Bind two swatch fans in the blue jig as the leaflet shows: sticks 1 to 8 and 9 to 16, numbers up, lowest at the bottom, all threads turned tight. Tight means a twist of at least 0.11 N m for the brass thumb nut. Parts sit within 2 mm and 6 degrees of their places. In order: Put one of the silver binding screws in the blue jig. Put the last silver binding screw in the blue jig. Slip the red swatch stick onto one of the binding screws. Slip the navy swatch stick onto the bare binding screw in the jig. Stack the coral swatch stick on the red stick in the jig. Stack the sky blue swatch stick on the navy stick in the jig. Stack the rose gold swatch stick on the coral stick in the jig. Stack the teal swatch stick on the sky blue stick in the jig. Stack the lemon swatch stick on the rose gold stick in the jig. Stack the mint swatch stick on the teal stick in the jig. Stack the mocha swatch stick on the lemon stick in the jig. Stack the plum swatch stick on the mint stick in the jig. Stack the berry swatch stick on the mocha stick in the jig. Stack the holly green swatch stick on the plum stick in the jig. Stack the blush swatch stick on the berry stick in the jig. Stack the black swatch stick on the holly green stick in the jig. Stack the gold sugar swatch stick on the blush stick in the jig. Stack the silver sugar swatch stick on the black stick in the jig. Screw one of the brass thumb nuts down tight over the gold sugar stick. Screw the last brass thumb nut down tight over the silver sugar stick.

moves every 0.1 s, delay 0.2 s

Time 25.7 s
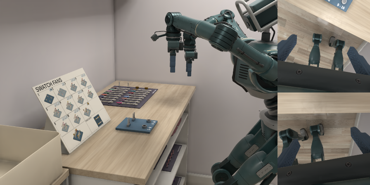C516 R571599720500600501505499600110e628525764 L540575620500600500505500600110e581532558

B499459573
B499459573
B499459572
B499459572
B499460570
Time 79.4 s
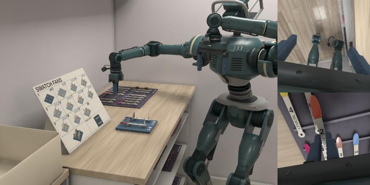C516 R468634735499600500530500596011e525575786 L580575606501600500428501569110e653532595

R515496443e485514469
R516497444e486517465
R516496443e487516462
R516497444e488513459
R516497444499500500500
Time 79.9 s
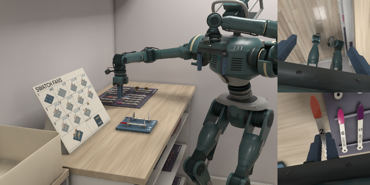C516 R476632706499600500530500596011e517583771 L580575606501600500428501569110e653532595

R516497444
R515497444
R515498444
R516497444
R516497443
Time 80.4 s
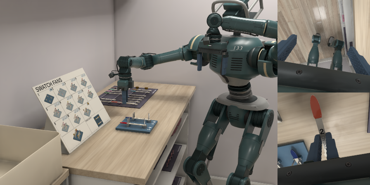C516 R484630677500600500530500596011e512588748 L580575606501600500428501569110e653532595

R516497443
R515498444e509494447
R515498445e513492449
R515500446e517491447
R514503449e521490450
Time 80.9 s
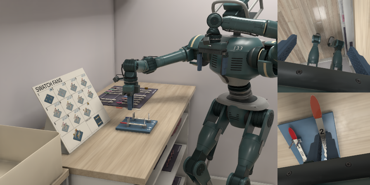C516 R492629647500600500530500596011e515589720 L580575606501600500428501569110e653532595

R511504460
R507503472
R503502486
hold
hold
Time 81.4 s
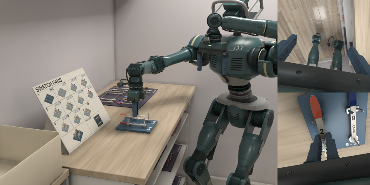C516 R498630626500600500530500596011e524584697 L580575606501600500428501569110e653532595

hold
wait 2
R500502500
R500505499
R500506499
R500506500
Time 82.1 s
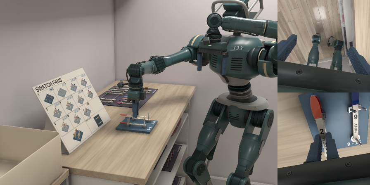C516 R498630626500600500530500596011e525584696 L580575606501600500428500569110e653532595

R500505500
R500505500
R500505500
R500505500
R499505500
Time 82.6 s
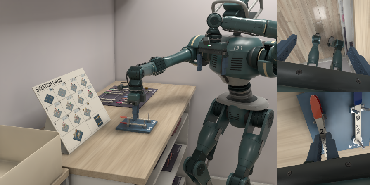C516 R498633626500600500530500596011e525585696 L580575606501600500428500569110e653532595

R500505500
R500506500
R500506500
R500506500
R500505500
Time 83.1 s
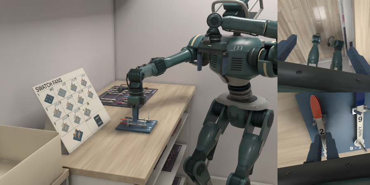C516 R498636626500600500530500596011e526586696 L580575606501600500428500569110e653532595

R500505500
R500505500
hold
R500501500500500500513
hold
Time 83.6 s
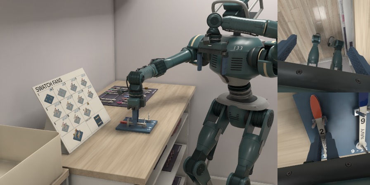C516 R498639626500600500530500596011e526588696 L580575606501600500428500569110e653532595

hold
hold
hold
hold
R500487502
R500475506
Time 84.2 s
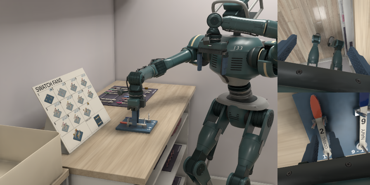C516 R498639626500600500530500596024e526588696 L580575606501600500428500569110e653532595

R499474522
R500484540
R499495554e474509557
R500501557e480511559
R501504559e485510560
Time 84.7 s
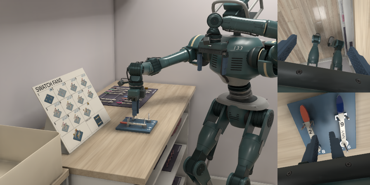C516 R498630637499600499530501596024e520588706 L580575606501600500428500569110e653532595

R501505559
R500505559
R500505558501500499503
R499505559
R499504558
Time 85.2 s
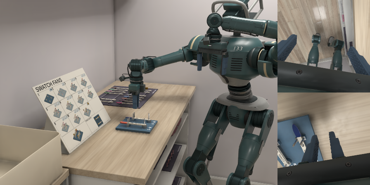C516 R498632667499600499530501596025e513592737 L580575606501600500428500569110e653532595

R500504558
R500504558500500499500
R500504558
R499504559
R499504558
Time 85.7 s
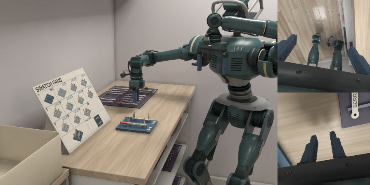C516 R497634698499600499529501596027e517587767 L580575606501600500428500569110e653532595

R499504558501500499503
R500504558
R499504558
R499503557
R499503552e528467520
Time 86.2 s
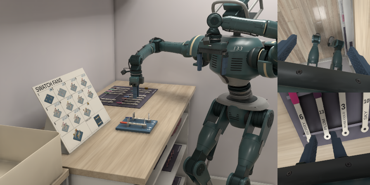C516 R497636725500600500529500596030e529569792 L580575606501600500428500569110e653532595

R500502542e523479515
R500502529e516487510
R500501515e508491504
Re502497501
hold
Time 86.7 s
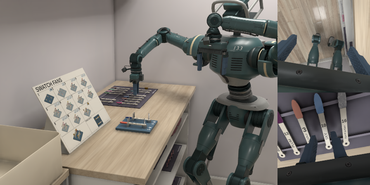C516 R497638749500600500529500596030e542554801 L580575606501600500428500569110e653532595

hold
R500507500500500500495
R499513499500500500494
R499515499
R500513500
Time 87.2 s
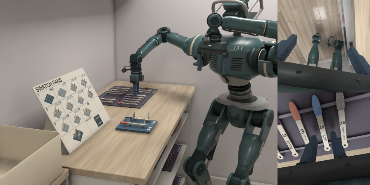C516 R497639750500600500529500596025e542554801 L580575606501600500428500569110e653532595

hold
R500502500
hold
R500500500500500500476
hold
hold
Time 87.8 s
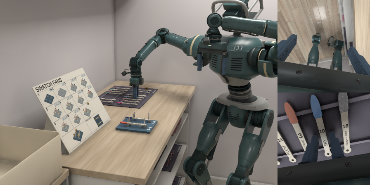C516 R497644749500600500529500596024e540555800 L580575606501600500428500569110e653532595

hold
hold
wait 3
R500489498
R500478493
R501478476
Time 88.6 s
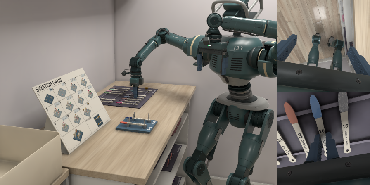C516 R497644749500600500529500596011e541555801 L580575606501600500428500569110e653532595

R503485459
R503491449500500500500
R503493446
R504494446
R504495446
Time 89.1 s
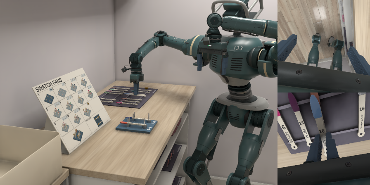C516 R498635735500600500529500596011e535561797 L580575606501600500428501569110e653532595

R503496446
R503496446
R504496446
R504496446
R504496446e485519450
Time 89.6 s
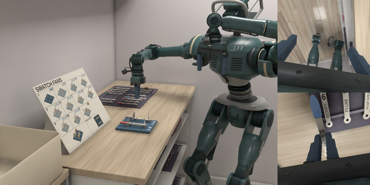C516 R499632707500600500529500596011e521581779 L580575606501600500428501569110e653532595

R504497446e488513448
R504497446
R503497447
R503498447
R504499447
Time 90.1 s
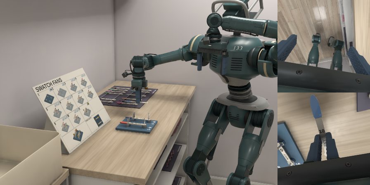C516 R501630679500600500530500596011e513591751 L580575606501600500428501569110e653532595

R504501449
R503502452
R502503463
R501504474
R500502488499500501500
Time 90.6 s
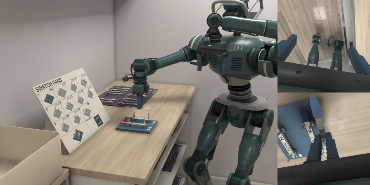C516 R503630652500600501530499596011e515592724 L580575606501600500428501569110e653532595

R500501496
hold
hold
hold
R500502500
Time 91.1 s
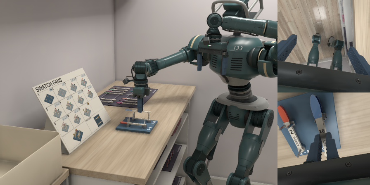C516 R504630645499600500529500596011e517592718 L580575606501600500428500569110e653532595

R500504500
R500506500
R500506500
R500506500
R500506500
R500506500
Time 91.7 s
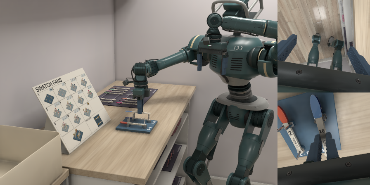C516 R504632645500600500529500596011e517593718 L580575606501600500428500569110e653532595

R500506500
R500505500
R500506500
R500506500
R500506500
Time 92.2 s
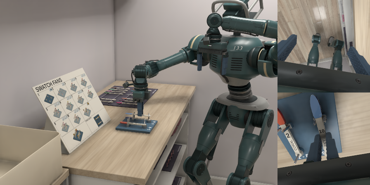C516 R504635645500600500529500596011e517594718 L580575606501600500428500569110e653532595

R500506501
R500506501
R499504500
R500499500
hold
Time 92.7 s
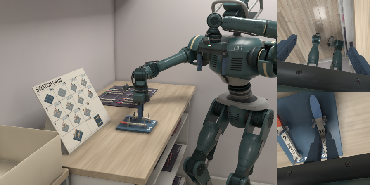C516 R504639645500600500529500596011e518596718 L580575606501600500428500569110e653532595

hold
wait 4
R500501500
R500502500
hold
R500501500500500500513
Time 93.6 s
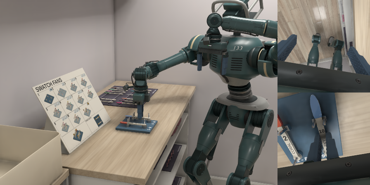C516 R504638645500600500529500596011e518596718 L580575606501600500428500569110e653532595

hold
hold
hold
hold
hold
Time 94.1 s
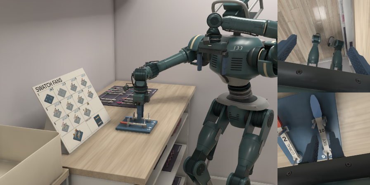C516 R504639645500600500529500596024e518596718 L580575606501600500428500569110e653532595

R500488501
R500477505
R498475521
R496484538
R494494549
R494501553500500499503
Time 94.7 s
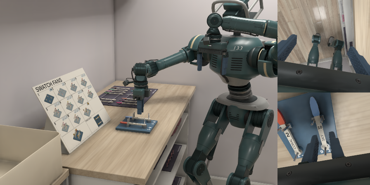C516 R504633647499600499529501596024e516594721 L580575605501600500428500569110e653532595

R495505555
R495505555
R495505555501500500500e504491554
R494505555e506484553
R494505555
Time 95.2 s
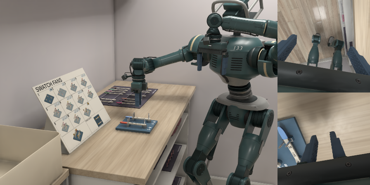C516 R500632676499600499529501596027e514594748 L580575606501600500428500569110e653532595

R494505555
R494505554
R494505554500500499503
R494505555
R494504555
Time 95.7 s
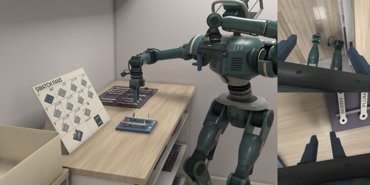C516 R497634704499600500530501596027e520584776 L580575606501600500428500569110e653532595

R494504553
R495504549
R496503538
R497502527501500500500
R498501514
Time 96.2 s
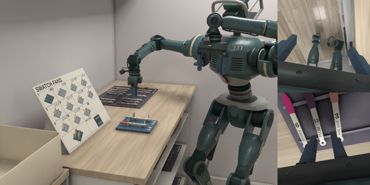C516 R495637732500600499529501596030e532564795 L580575606501600500428500569110e653532595

hold
hold
R500500500
R500501500500500500495
R500507501
R500514501500500500495
